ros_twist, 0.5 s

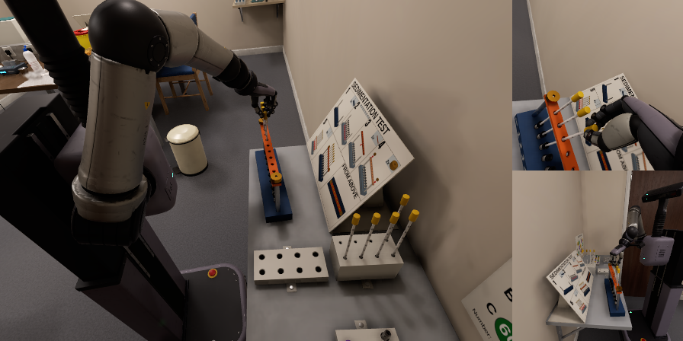R 392 194 1053, 4 3 -100, 92 39 4, 4, tips 13 29 104, 20 45 105, 5 46 105, -8 36 47. Base. Camera 310 -466 1437, 4 74 -67, 99 -14 -9

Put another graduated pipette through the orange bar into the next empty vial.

twist: {linear: {x: 0.000, y: -0.001, z: 0.002}, angular: {x: 0.00, y: 0.00, z: 0.00}}
gripper: {position: 0.010}
thumb: {thumb_x: 0.002, thumb_y: -0.029, thumb_z: 0.008}
index: {index_x: 0.001, index_y: 0.012, index_z: 0.002}
middle: {middle_x: 0.000, middle_y: 0.024, middle_z: 0.009}
ring: {ring_x: 0.000, ring_y: 0.000, ring_z: 0.000}
cmd_vel: {linear: {x: 0.000, y: 0.000}, angular: {z: 0.000}}
